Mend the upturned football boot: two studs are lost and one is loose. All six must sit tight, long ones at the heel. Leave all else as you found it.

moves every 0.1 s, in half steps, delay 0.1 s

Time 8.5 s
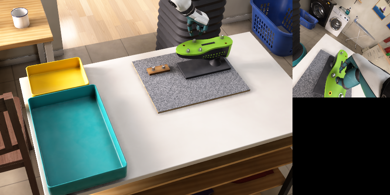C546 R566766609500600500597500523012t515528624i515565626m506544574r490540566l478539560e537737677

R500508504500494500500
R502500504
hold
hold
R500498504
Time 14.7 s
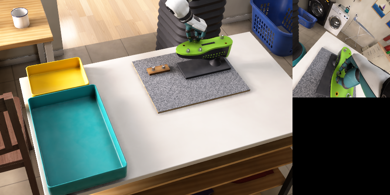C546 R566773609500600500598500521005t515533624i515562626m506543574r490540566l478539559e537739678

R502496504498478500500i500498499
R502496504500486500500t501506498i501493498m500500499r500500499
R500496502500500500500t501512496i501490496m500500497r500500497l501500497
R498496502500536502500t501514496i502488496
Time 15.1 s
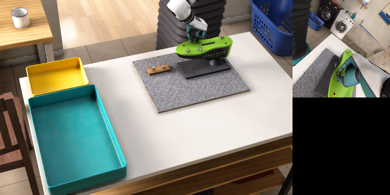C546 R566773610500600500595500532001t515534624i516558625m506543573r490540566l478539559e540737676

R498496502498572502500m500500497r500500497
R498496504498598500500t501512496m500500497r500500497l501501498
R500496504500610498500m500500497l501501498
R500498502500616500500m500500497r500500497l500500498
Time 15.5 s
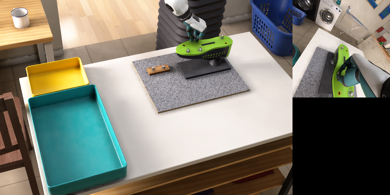C546 R566773610500600500598500482000t515536624i516558625m506544570r490540562l479540556e527748688

R502498502500618500500t502510497i502488496m500500497r500500497l500500498
R502496502498618500500
R500496502498614500500i502488496m500500497r500501498l500501498
R500496502498614502500
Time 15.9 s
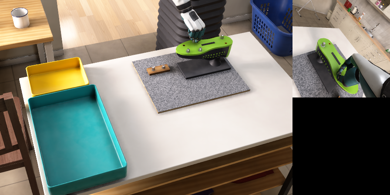C546 R566773609500600500555500417000t515536624i516558625m506544566r490540559l479540553e531759699

R500498502500616502500
R500496502500618502500t501512496m500501498r500501498l500501499
R500496502500618502500
R500496504500618504500
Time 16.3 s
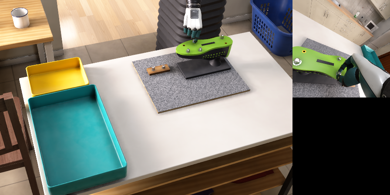C546 R566773609501600500480500402000t515535624i517557625m506544564r490541557l478541552e553762701

R500496504500620504500t502512496r499502499
R500496504500618502500
R500496502500616502500
R500496504500592502500t501506498i500494498
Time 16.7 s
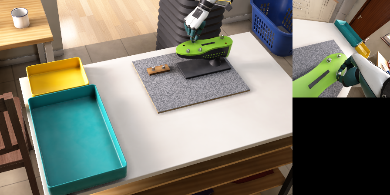C546 R566773609501600500415501448001t515535624i517557625m506545563r490543556l478542551e569753694

R500496504500550502500t500501500i500501500r501499500
R500496504500504500500t500498500i500502500
R500496504500472500500t500496500i500504500
R500498504500440500500t500494500i499507500m500500502r500499502l500499501
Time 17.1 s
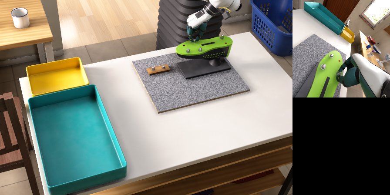C546 R566773610500600500404500473003t515533624i517559625m506545563r491542556l478542551e570751691

R500498502500410500500m500500504r500497503l500499503
R502498502500388500500m500499504r499499506l500499503
R502496502500380500500m500499507l501499506
R500494502500380500500t501500500m500500504r500499503l501499505
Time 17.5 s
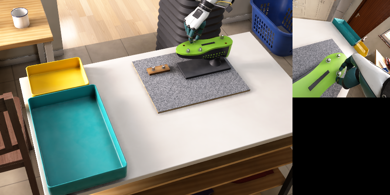C546 R566774610500600501439500421012t514528624i516565625m506544567r490540560l478540554e560760700

R500494502498380498500m500501504r500500502
R502496502498380498500m500500502r500500502l500500502
R502496504500384498500m500500502r500500502l500500501
R504496504500384498500m500500502r500500502
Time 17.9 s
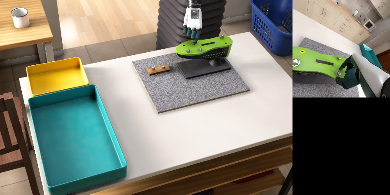C546 R565774609499600500516500401012t515528624i516566625m507544572r490540564l479539559e538761701

R504494502502386498500r500500502
R502496502502386498500m500500502
R502494502502384496500
R500494502502386496500
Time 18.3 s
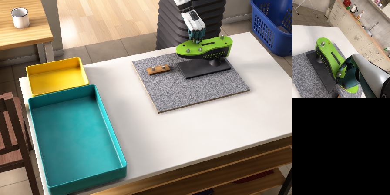C546 R566774610498600500582501442012t515528624i516565625m507544574r490540566l479539559e526751692

R500494502502388498500
R502494502500396498500t500505500i500495500
R504494504500420498500i501491500
R503494506500448498500t500505500i500496500
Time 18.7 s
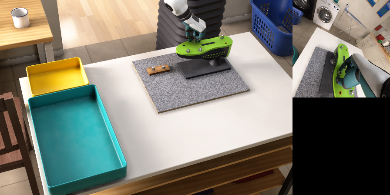C546 R566774609500600500599500513008t515530624i516563625m507544574r490540566l479539559e536740679

R501494506500466500500t500505500i500495500
R500494504500472500500t500504500i499500500
R500496504t500502499i500497499
R500496504500500502500t500506497i501492497m500500498r500501498l500500499
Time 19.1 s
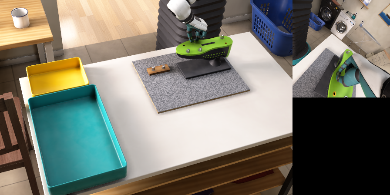C546 R566773610501600500593499536002t515534625i516559626m507544574r490540566l479539559e541735675

R500498502500538502500t501511496i502488496m500500497r500500497l501500497
R500496502500574502500
R498496504500598500500i502489496m500500497r500500497
R498496504500608500500m500500497r500500497l500500498
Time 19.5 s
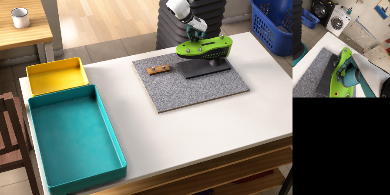C546 R566773609499600500600501505000t515535624i516557625m507544572r490540563l479539557e532744683

R500496502498614500500m500500497l500500498
R500496502498616500500m500500497r500500497l500500498
R500496502498616498500m500500497l500501498
R500496502498612500500
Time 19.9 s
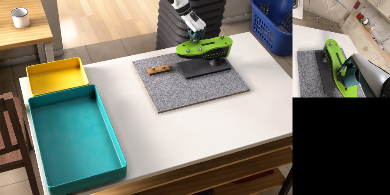C546 R566773609500600501575501434000t515536624i516558625m507544568r490540560l479540554e527755696

R500496502498612500500m500500497r500501498l500501498
R500496502500614502500
R500496502500614502500
R500496502500616502500m500501498r500501499l500501499
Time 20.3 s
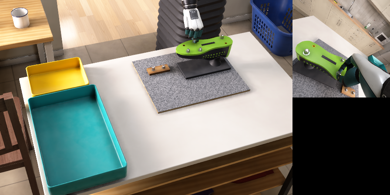C546 R566773609501600500506500400000t515535624i516557625m507544565r490541558l478541552e546762702

R500496504500618502500
R500496504500618504500
R500496504502618504500t502511496m500500499r499501499
R500496504502620502500
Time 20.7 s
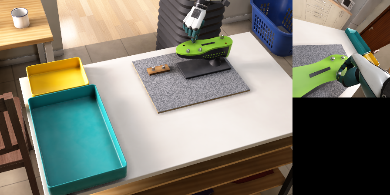C546 R566774609501600500432500427001t515535624i516557625m507545563r490541557l478542551e565757697

R500496504500606502500t501507498i501493498
R500496504498564502500t500502500i500498500r501500500
R500496504500516502500t500499500i500502500m500500501
R500496504500478500500t501497500i500504500
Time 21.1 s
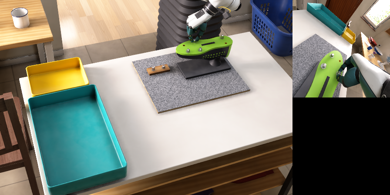C546 R566774609500600500403500477002t515534624i516557625m507545563r490542556l478542551e571749690

R500496502500450500500t501495500i500506500m500500502r500499501l500500501
R500496502500418498500t500494500i499506500m500498504r499499504l501498503
R500496502500394500500t500496500m500499503l500499502
R502498502500384500500m499499507r500499507l500498505
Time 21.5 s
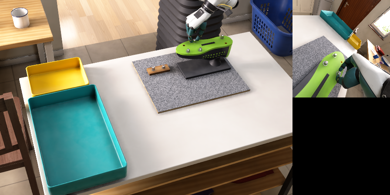C546 R566773610500600501420501440010t515529624i516564625m507544566r490541559l479541553e565758697

R502496502498382500500
R502496502498380498500m500501504r500500504l500500503
R502496502500380498500m500500502r500500502l501500502
R502496502500382498500m500500502
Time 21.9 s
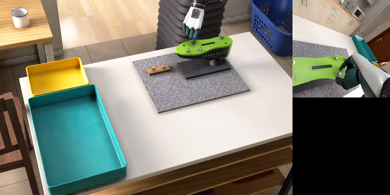C546 R566774609499600500489500401012t515528624i516565625m506544572r490540565l478540557e546762702

R502494504500384498500
R502494504500386498500m500500502l500500501
R502494504502386498500l500500501
R502496502502386496500
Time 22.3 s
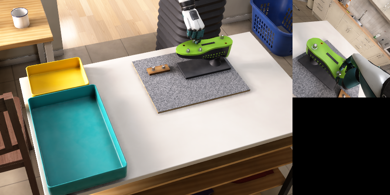C546 R566774610498600500564501423012t515528624i516565625m506544574r490540566l479539559e528755696

R502496502502386496500
R500494502502388498500
R500494502502390498500
R502494502500418498500
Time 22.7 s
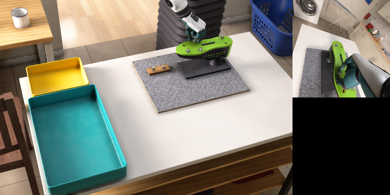C546 R566774610499600500600501490011t515528624i516565625m506544574r490540566l479539559e532744683

R504494504500460498500
hold
hold
hold
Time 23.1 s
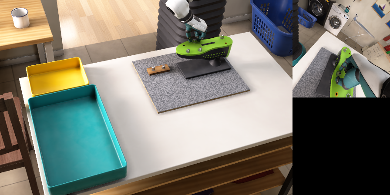C546 R566773609500600500598500517011t515528624i516565625m506544574r490540566l479539559e536740679

R500496504500490500500t500507500i500493500
R502496502500480500500t500502500i500499500
R504496502500476500500t500507499i500494499m500500498r500500499l500500499
R504496504500478500500t499503500i500496500m499500500r500500501l500500501
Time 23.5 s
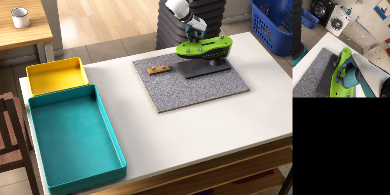C546 R566773609500600500597500526006t515531624i516562625m506544574r490540566l479539559e539738677

R501496506500486500500i500497501m500500501
R500496504500500500500t500497501i500497501m500500501l500500501
R500496502498538502500t500502499i500499499
R500496502498576502500t501507498i501494497m500500498r500500498l500500498
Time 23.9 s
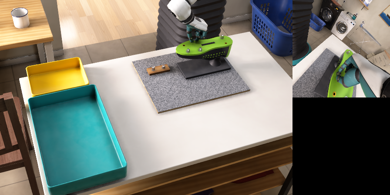C546 R566773609500600500595500531004t515532624i516558626m506544574r490540567l479539560e538738678

R499496506500602500500t501512496i502490495m500500497r500500497l501500497
R499496506500610498500i502489496m500500497
R500496504500614498500m500500497r500500497l501501497
R502496504500616500500t503509497i502489496m500500497r500500497
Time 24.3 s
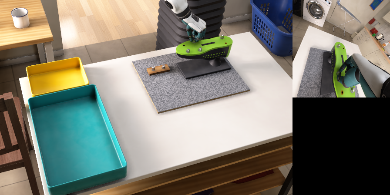C546 R566774610500600500593500463000t514536623i516558625m506544572r491540564l479539557e526751691

R502496504498616500500t503509498m500500497l500500498
R502496504498616500500m500500497r500500497l500500498
R502496504498614500500m500500497l500500498
R502496502500614502500
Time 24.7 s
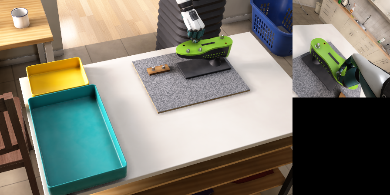C546 R566774610501600500539500408000t514536624i517558625m506544568r491540560l479540554e536761700

R502496502500616502500t503509497m500500497r499501497l500501498
R502496504500616502500
R502496504500618502500
R502496504500620502500m500501498r500501499l500501499
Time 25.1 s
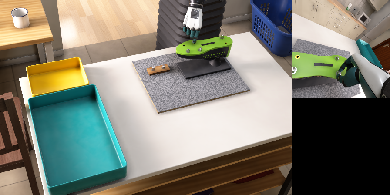C546 R566774610501600500462501407000t515536624i517558625m506544565r490541557l479541552e558761701

R502496504500618502500
R502494504500618504500
R502494504500598504500t502505498i501494498
R502494504500556502500t500501500i500499500m500499501
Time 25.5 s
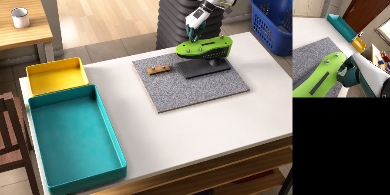C546 R566774610500600500407500463001t515535624i517558625m506545563r490541557l478542551e571751692

R500494504500510500500t500498500i500502500
R500494504500476500500t500496500i500504500
R500496502500446500500t501496500
R500496502500412500500t500497500
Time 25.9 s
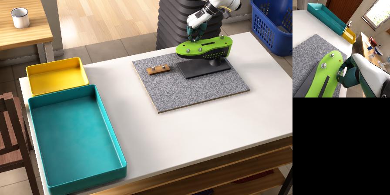C546 R566773610500600500406500466005t514533624i517561625m507544564r490541557l478542551e570752693

R500498502500390500500t500497500i499502500m500499503r500500503l500499501
R500496504498382500500i499502500m500500506r500499504l501497503
R500496502498382500500t501498501i499503501m500500506r500499507l501497505
R502496502500380500500l500499505
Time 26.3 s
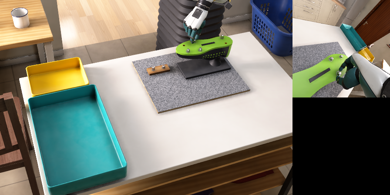C546 R566773610500600500454500411009t514529624i516564625m507543568r490541560l479540553e556762701

R502496502500380498500i499501500m500500502r500500504l500500504
R502496502500382498500t500499500m500500502r500500502l500500503
R502496504500384498500m500500502r500500502
R502496504500386498500m500500502
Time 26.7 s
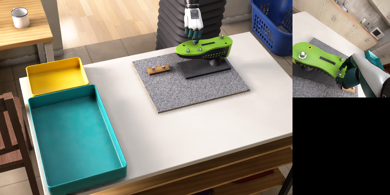C546 R566774609499600500534500406011t515528624i515566625m507544571r490540565l479539559e534760699

R502496504502386498500m500500502
R502494502502388498500
R502494502502386496500
R500494502502386496500
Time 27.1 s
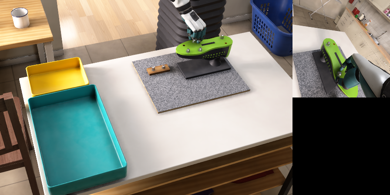C546 R566774610499600500591501458012t515528624i515566625m507543573r490540566l479539559e527749689

R500494502502392498500t500505500i501495500
R502494504500418498500i501491500
R502494504500448500500t500505500i500496500
R500496504500466500500t500504500i500495500
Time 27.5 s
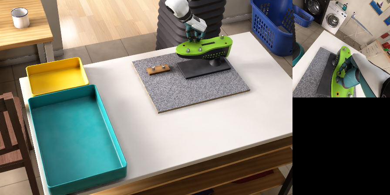C546 R566774610500600500598500522005t515532624i516560625m507543574r490540566l479539559e538739678

R500494504500472500500t500504500
R500496504500482500500t500501500i500499500
R500496504500500502500t500505498i501495498m500500499r500500499l500500499
R500498502500538502500t501510496i502490496m500500497r500500497l501500497
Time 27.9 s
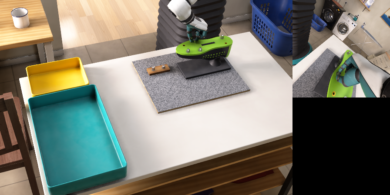C546 R566773610501600500593499537003t515533625i516559626m507544574r490540566l479539559e541736676

R500496502500574502500t501512496i502489496
R500496504500598500500t501512496i502489496m500500497r500500497
R500496504500608498500m500500497r500500497l501501498
R500496504498612498500m500500497l501501498
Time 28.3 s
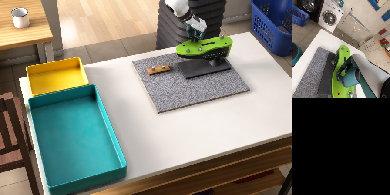C546 R566774610499600500599501487000t515535624i516557625m507544570r490540563l479539556e528747687

R502496504498614500500m500500497r500500497l500500498
R502496504500614500500t502510497m500500497r500500497l500500498
R502496502500616500500
R502496502498614500500t503510497m500500497r500501497l500501498
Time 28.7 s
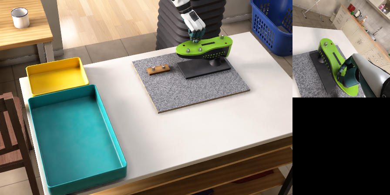C546 R566774610500600501561500421000t514535624i517558625m507544567r490540559l479540553e530758698

R500496504498616502500
R500496504500616502500
R500496504502616502500m500501498r499501499l500501499
R500496504500618504500
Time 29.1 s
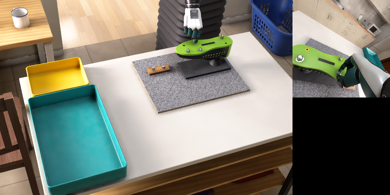C546 R566774609501600500487500401000t515535624i517557625m507544564r490541557l479540552e552763702

R502496504500620504500
R502496504500620504500t502511497r500502499
R502496504502620502500
R502494504502606502500t502507498i501493498r500501500
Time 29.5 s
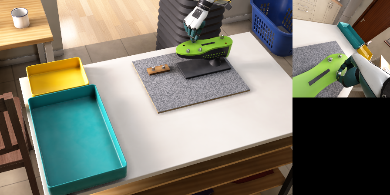C546 R566774610501600500419500442001t515535624i517557625m507545563r490542556l478541551e568754695

R502494504500564502500t500502499i500498499r500499500
R500494504500516502500t500498500i500501500
R500496504500480500500t500496500i499503500r500499500
R500496504500452500500t501495500i500505500
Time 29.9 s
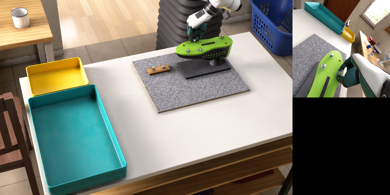C546 R566773610500600500403500474003t515534624i517559625m507545563r490542556l478541551e571750691

R500496504500420500500t500497500i500504500
R500496502500394500500t500498500i500503500m500500502r500499502l500499501
R500496502500382500500t500498500i499502500m500499506r500499504l500499503
R500496502498380500500i499502500l500499503
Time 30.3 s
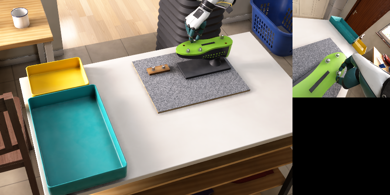C546 R566773610500600501433501425009t515530624i516564625m507545564r490541557l478541552e562760699

R502496502498378500500r500499506l501499506
R502496502500380498500m499500502
R502496502500382498500m499500502r500500504
R502496504500384498500r500500502l500500502
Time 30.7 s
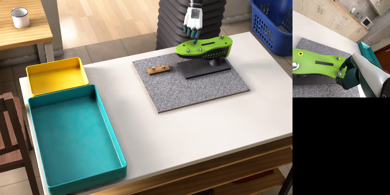C546 R566773609499600500510500401011t515528624i516565625m506544569r490540564l479539558e540762701

R502496504500386498500m500500502r500500502
R502496504502386498500m500500502
R502494502502386498500m500500502
R502494502502388496500m500500502
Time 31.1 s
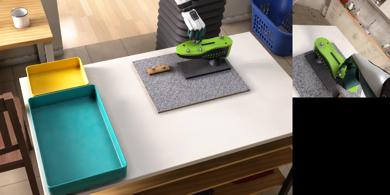C546 R566774610498600500578501438011t515528624i516566625m506543571r490540566l479539559e526753693

R500494502502386496500m500500502
R500496502502388498500m500500502
R502494502500420498500m500500502
R504494504500462498500
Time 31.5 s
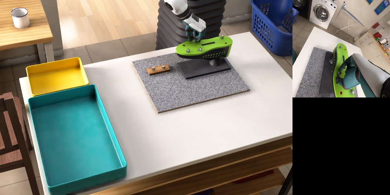C546 R566774610500600500600500509011t515528624i516566625m506543573r490540566l479539559e535741680

hold
hold
hold
R500496502500486502500t500508500i501491500
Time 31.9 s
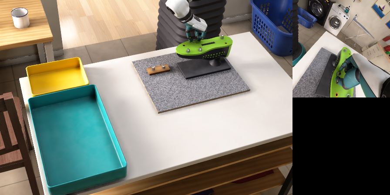C546 R566773610501600500598499517011t515528624i516566625m506543574r490540566l479539559e536740680

R500496502500470502500t500502500i500497500
R502496502500460500500t500507499i500493498m500500498r500501498l500500499
R502496504500462500500t500503500i500496500m500501500r500501500l500500501
R501494506500476500500t500502501i500497501r500500501
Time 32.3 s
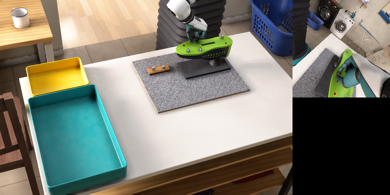C546 R566774609500600500593500537003t515533624i516559624m506543574r490540565l478539559e542735675

R501494506500496500500t500498500i500502500m500500501
R498498504500536502500t500504498i500498498m500500499r500500499l501500499
R500498502500572502500t501509496i501493496m500500497r500500497l501500497
R498496504500596500500t501514496i502488496
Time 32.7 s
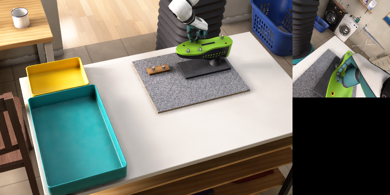C546 R566774610499600500596500529002t515534623i516558624m506544574r490540566l479539559e537739678

R500496504498606500500t502512497m500500497r500500497l501500497
R500496504498612500500m500500497r500500497
R502496504500616498500t502509497i502488496m500500497r500500497l500500498
R502496504500616498500m500500497r500500497l500500498
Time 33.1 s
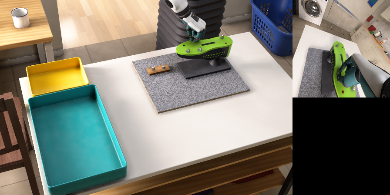C546 R566773610499600500591501458000t515536623i516558625m506544570r490540562l479539556e526751692

R502496502498614500500m500500497r500500497l500500498
R502496502498616500500
R502496504498616500500t502510497m500500497r500501497l500501498
R500496504500616502500
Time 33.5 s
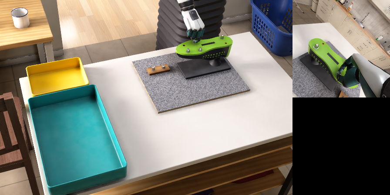C546 R566773609501600500534500406000t515536623i517558625m506544567r491540559l479540554e538761701

R500496504500616502500
R500496504500616502500t502510497m500501497r499501499l500501499
R500496504500616502500
R500496504500614504500
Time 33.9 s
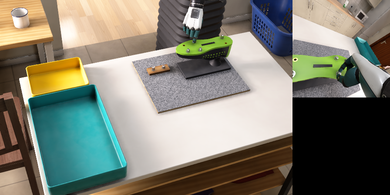C546 R566773610501600500457501410001t515536623i517558625m506545563r490541557l478541552e559761700

R500496504500614504500r500501499l500501499
R502496504500586502500t501505499i501495499r500501500
R500496504500542502500t499500500i500501500m500500501r500499500l500499500
R500496504500500500500t500498500i499503500r500499501l500499501
